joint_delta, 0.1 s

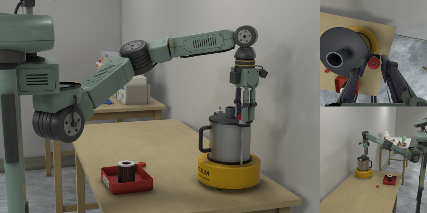R joints -40 117 89 71 65 100 -44, 806 11 262, 0 0 -100, 18 -98 0, 39. Torso joints 612. Base. Camera 153 -1314 557, 27 95 -19, 96 -27 0

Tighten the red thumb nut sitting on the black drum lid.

R499502504502496496198500 B500500500
